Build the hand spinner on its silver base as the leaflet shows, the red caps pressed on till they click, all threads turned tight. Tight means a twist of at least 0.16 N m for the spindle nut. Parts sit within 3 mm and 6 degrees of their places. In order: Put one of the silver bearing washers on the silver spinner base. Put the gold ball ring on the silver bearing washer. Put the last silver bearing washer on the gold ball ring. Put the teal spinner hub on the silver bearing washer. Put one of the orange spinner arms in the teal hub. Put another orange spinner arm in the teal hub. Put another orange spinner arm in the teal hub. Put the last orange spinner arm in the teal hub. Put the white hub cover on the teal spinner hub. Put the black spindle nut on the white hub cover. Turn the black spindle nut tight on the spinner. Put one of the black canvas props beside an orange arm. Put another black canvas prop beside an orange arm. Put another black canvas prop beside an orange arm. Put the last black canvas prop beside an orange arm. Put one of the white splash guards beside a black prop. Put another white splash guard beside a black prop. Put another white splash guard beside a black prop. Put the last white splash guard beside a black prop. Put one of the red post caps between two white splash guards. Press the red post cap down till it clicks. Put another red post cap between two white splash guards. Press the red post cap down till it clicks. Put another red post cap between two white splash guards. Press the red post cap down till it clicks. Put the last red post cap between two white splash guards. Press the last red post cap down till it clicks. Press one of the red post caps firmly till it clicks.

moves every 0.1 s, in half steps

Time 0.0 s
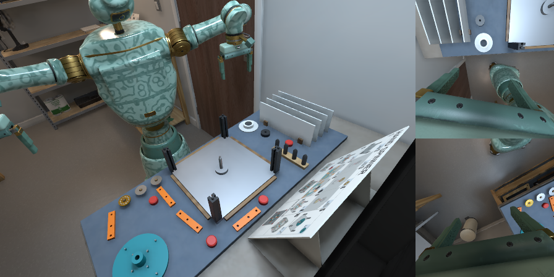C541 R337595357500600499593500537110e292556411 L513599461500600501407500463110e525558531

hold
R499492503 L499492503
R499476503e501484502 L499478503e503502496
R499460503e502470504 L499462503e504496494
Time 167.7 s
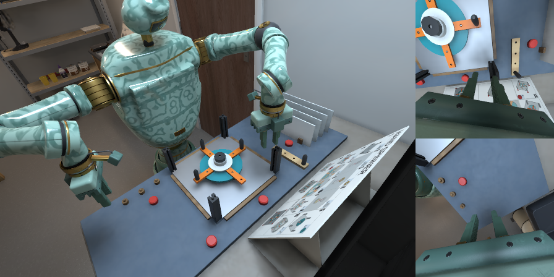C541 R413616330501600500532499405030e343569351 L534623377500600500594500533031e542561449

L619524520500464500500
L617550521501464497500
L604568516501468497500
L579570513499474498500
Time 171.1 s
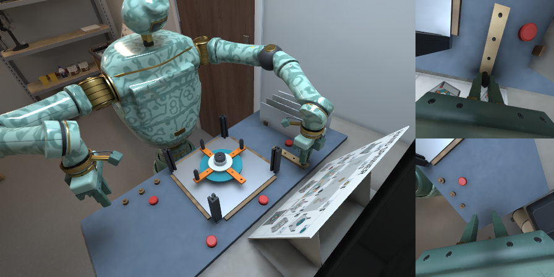C541 R413616330501600500532499405030e343569351 L565652382500600501578499562014e545580450

L500464500
L498436501
L491414500500502500500
L467402492500510500500
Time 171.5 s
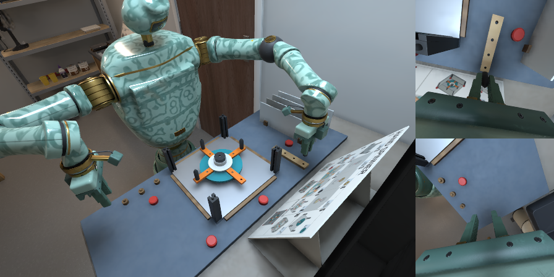C541 R413616330501600500532499405030e343569351 L564638382501600500579499562014e546573451

L439400480500516500500
L409402468500524500500
L388412461501528502500
L378438459501530502500
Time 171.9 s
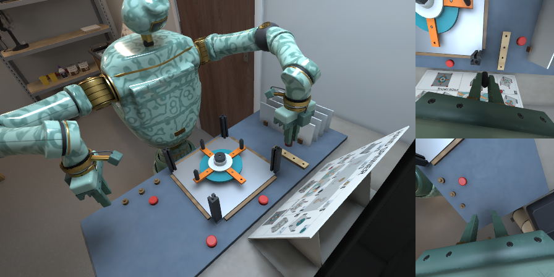C541 R413616330501600500532499405030e343569351 L544619375501600500588499547014e541561448

L378468459500532500500
L381498460500532500500
L381522460500530500500
L389554463501528502500
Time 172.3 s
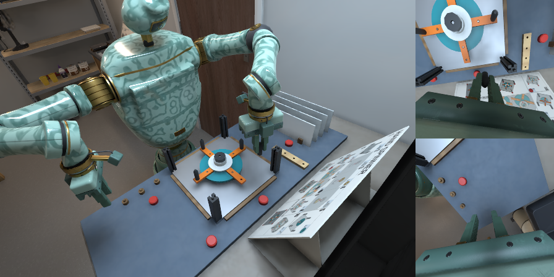C541 R413616330501600499532499405030e343569351 L519620366501600501597499525014e532559438

L402578467498526501500
L433584477498518501500
L463572489498510501500
L488548497
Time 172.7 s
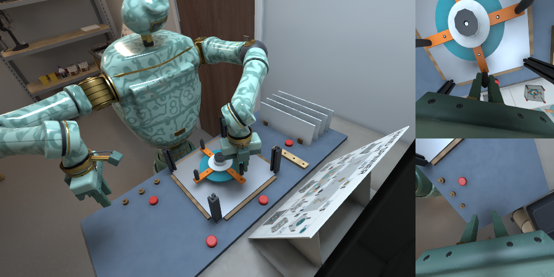C541 R413616330501600500532499405030e343569351 L507636362501600501599499514014e526568430

L497524499
L500510500
hold
L501500502
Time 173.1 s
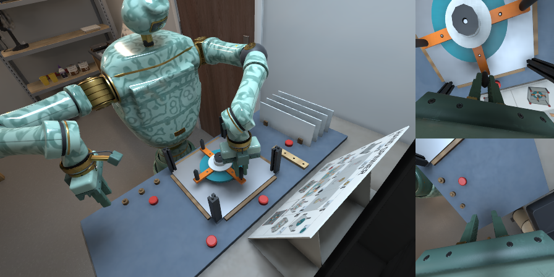C541 R413616330501600500532499405030e343569351 L506638361500600500599499514014e526570430

hold
hold
hold
L501504502
L501508502
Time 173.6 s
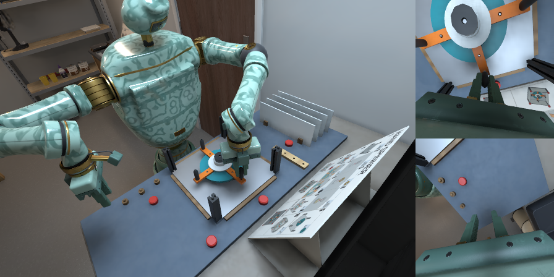C541 R413616330501600500532499405030e343569351 L507639362500600500599499514014e526570430

L501510502
L501510502
L499512503
L499512503
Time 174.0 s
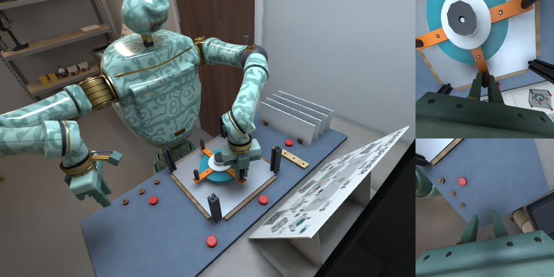C541 R413616330501600500532499405030e343569351 L507642362500600500599499514014e527572430

hold
L500502500
hold
hold
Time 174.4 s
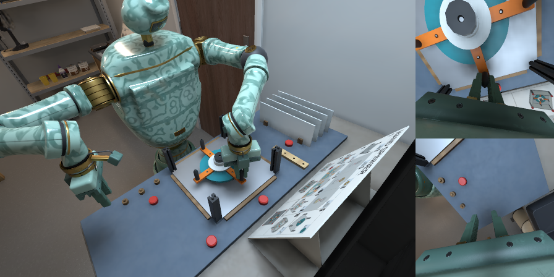C541 R413616330501600500532499405030e343569351 L507642362500600500599499514014e526572430

L500498500500498500510
hold
L500498500500500500500
hold
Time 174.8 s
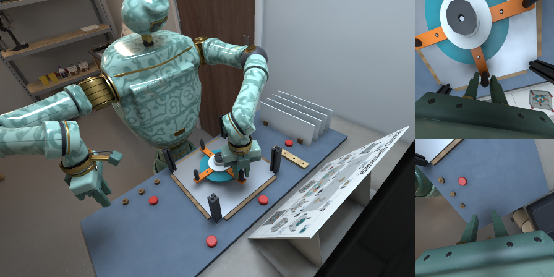C541 R413616330501600500532499405030e343569351 L507642362500600501599500514024e526572430

hold
L498486501
L499470503
L501446502
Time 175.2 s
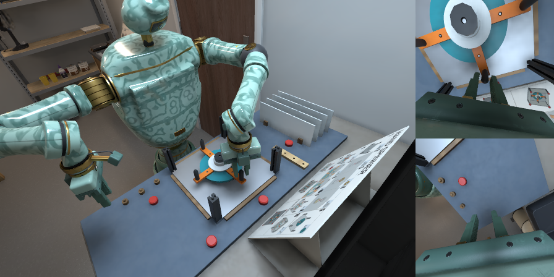C541 R413616330501600500532499405030e343569351 L507638362501600500599499514024e526571430

L503432505
L514444520500496500500
L529470542500492500500
L550488567500486500500
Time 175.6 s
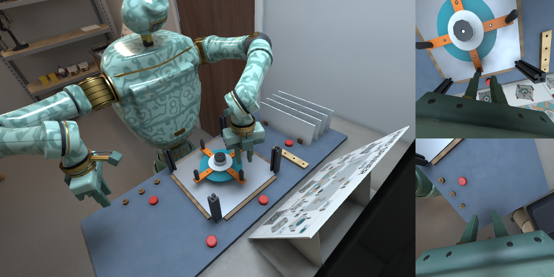C541 R413616330501600500532499405030e343569351 L511628368501600500598499518024e530564435

L564496587500482500500
L570498595501478502500
L571498597501478502500
L574500598502480499500
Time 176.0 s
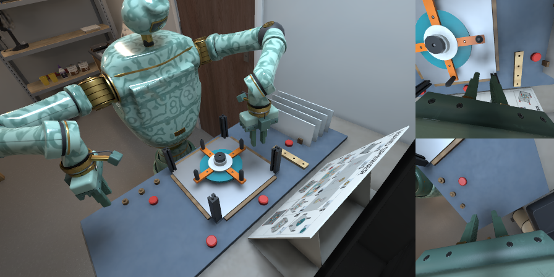C541 R413616330501600500532499405030e343569351 L526628387500600500594500533024e545562453

L574500598502480499500
L572500598503478501500
L572500598503478501500
L574500598502478499500
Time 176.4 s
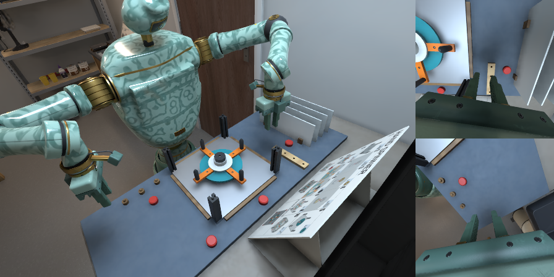C541 R413616330501600500532499405030e343569351 L541628408500600500588500547024e554562475

L574500598502480499500
L571500597502480499500
L569500591500480500500
L555502573500484500500
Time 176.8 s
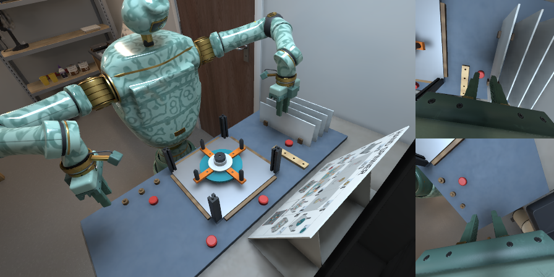C541 R413616330501600500532499405030e343569351 L555628427500600499580501559024e556564497

L539500552502490499500
L520500528502494499500
hold
hold
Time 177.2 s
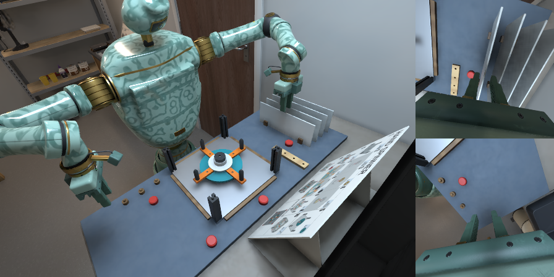C541 R413616330501600500532499405030e343569351 L559628432500600500578500562024e556566504

L500500500
hold
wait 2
L500506500
L500512500
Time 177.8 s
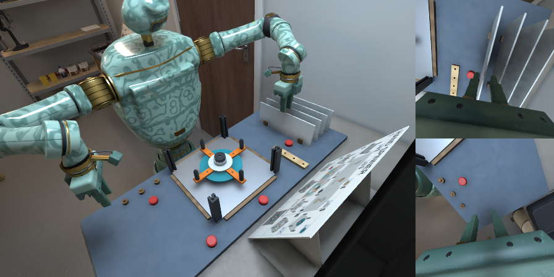C541 R413616330501600499532499405030e343569351 L559629432500600500578500562024e556566504

L500518500
L500522500
L498528501501500502500
L498530501
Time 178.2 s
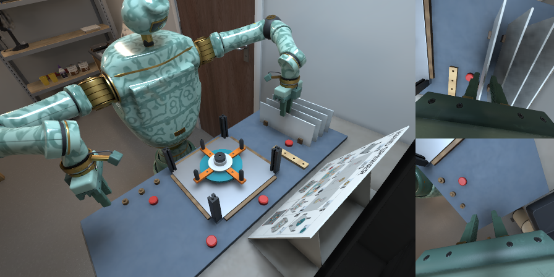C541 R413616330501600499532499405030e343569351 L559635432499600501578500562024e556568503

L500526500
L500520500
hold
L499502503
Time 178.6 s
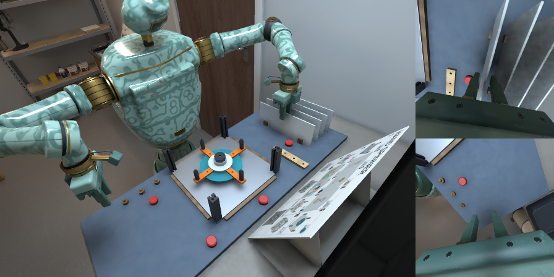C541 R413616330501600500532499405030e343569351 L559638432499600501578500562024e557570503

hold
hold
L500498500500500500476
hold
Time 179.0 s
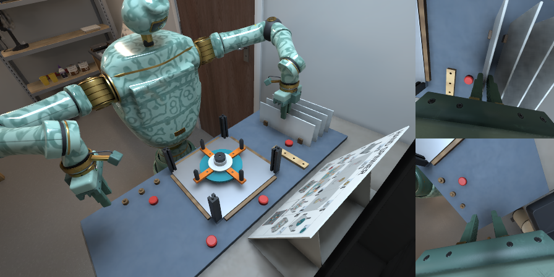C541 R413616330501600500532499405030e343569351 L559638432499600501578500562003e557570503

hold
hold
L498496501
L500484500
L500464500
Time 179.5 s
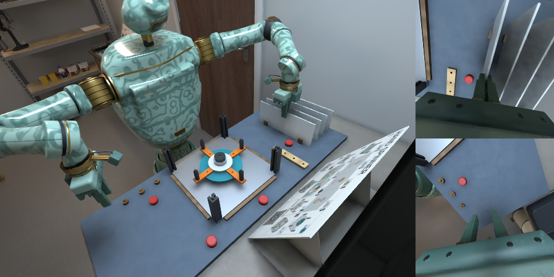C541 R413616330501600500532499405030e343569351 L559636432499600501578500562003e557569503

L497434499
Re501500502 L491410495e493458499
L470400479
L443398461
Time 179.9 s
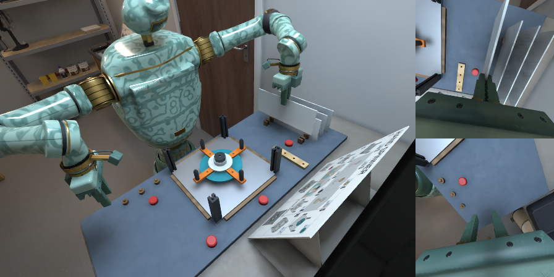C541 R413616330501600499532499405030e343569351 L555618429499600500578500562003e555562502

L418402442
L402412432
L395440426
L394468424500500500500
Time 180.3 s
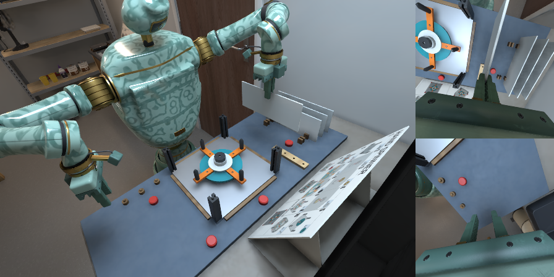C541 R413616330501600499532499405030e343569351 L535602414500600501578499562003e553551486

L394488424
L392498424
L392500424
L392500424e452490401
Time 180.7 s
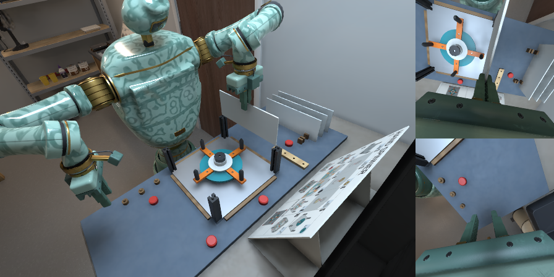C541 R413616330501600499532499405030e343569351 L513601398500600502578499562003e546548465

L394500423e441490402
L394502424
L394502424
L394500423
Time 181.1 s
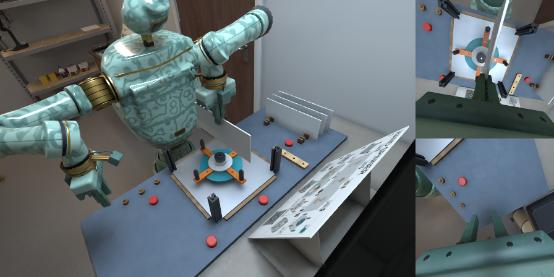C541 R413616330501600499532499405030e343569351 L491601382501600502578498562003e532546444

L394500423
L394500424
L401502428
L413502435
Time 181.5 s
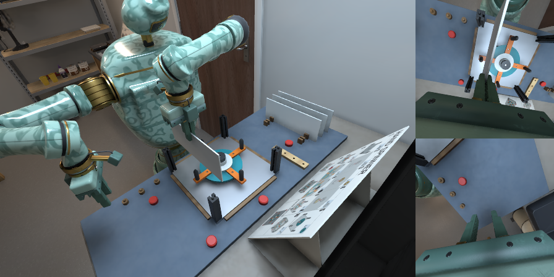C541 R413616330501600499532499405030e343569351 L469601366501600502578498562003e511548428

L441508455
L468512475
L490518489
L498518496
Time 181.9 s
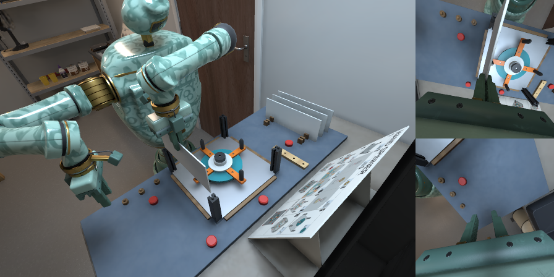C541 R413616330501600499532499405030e343569351 L463604361501600501578499562003e501550422

L500512500
L500506500
hold
hold
hold
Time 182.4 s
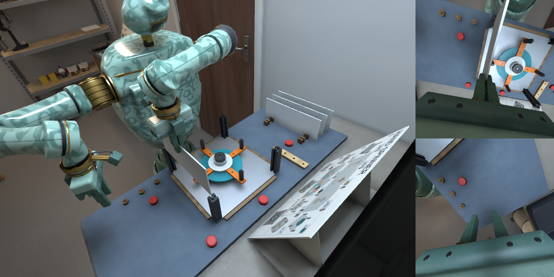C541 R413616330501600500532499405030e343569351 L463606361500600501578499562003e501552422

L501502502
L501508502
L501510502
L501508502
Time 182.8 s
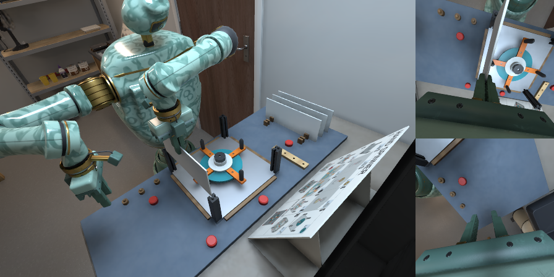C541 R413616330501600500532499405030e343569351 L463607361500600501578499562003e502552422

L501506502
L500504500
L498504501
hold
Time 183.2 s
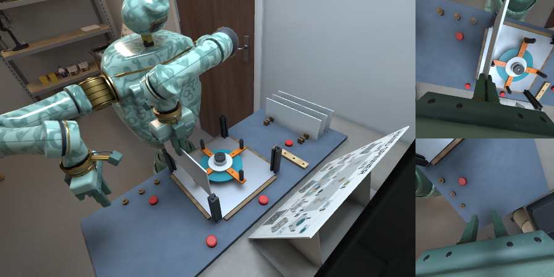C541 R413616330501600500532499405030e343569351 L463609361500600501578499562003e502553422

hold
L501498502
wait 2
L500510500
L500526500
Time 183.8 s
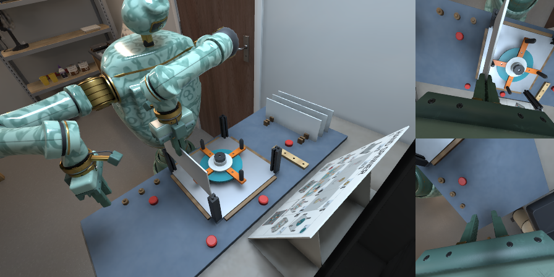C541 R413616330501600500532499405030e343569351 L463610361500600501578499562003e502554422

L499544503
L501556502
L501566502
L501570502
